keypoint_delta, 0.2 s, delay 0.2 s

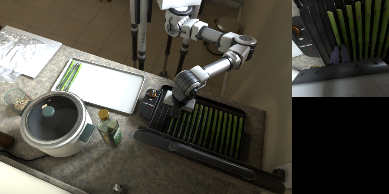R 145 751 344, -2 100 -5, 94 0 -35, 9. Base. Camera 1756, 3 87 49, 100 -3 0

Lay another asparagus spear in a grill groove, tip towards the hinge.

R500511501505500498497500501 B500500500
